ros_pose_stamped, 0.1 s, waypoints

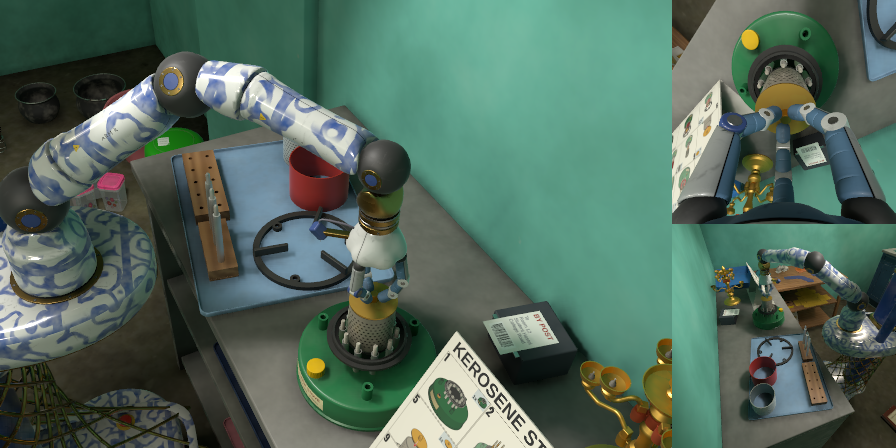R 567 -259 219, 1 -1 -100, 84 55 0, 12, tips 0 -12 146, 12 7 147, -15 8 147. Base. Camera 284 -960 1052, 22 70 -68, 96 -26 4
pose: {position: {x: 0.5674, y: -0.2594, z: 0.2192}, orientation: {x: 0.475, y: 0.880, z: -0.004, w: 0.007}}
gripper: {position: 0.0125}
thumb: {thumb_x: 0.0000, thumb_y: -0.0115, thumb_z: 0.1462}
index: {index_x: 0.0122, index_y: 0.0067, index_z: 0.1467}
middle: {middle_x: -0.0155, middle_y: 0.0077, middle_z: 0.1471}
base: {forward: 0.0000, left: 0.0000, turn_left: 0.000}

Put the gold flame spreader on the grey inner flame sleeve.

pose: {position: {x: 0.5678, y: -0.2595, z: 0.2192}, orientation: {x: 0.476, y: 0.880, z: -0.004, w: 0.007}}
gripper: {position: 0.0266}
thumb: {thumb_x: 0.0000, thumb_y: -0.0191, thumb_z: 0.1461}
index: {index_x: 0.0177, index_y: 0.0098, index_z: 0.1462}
middle: {middle_x: -0.0200, middle_y: 0.0112, middle_z: 0.1466}
base: {forward: 0.0001, left: 0.0006, turn_left: 0.000}
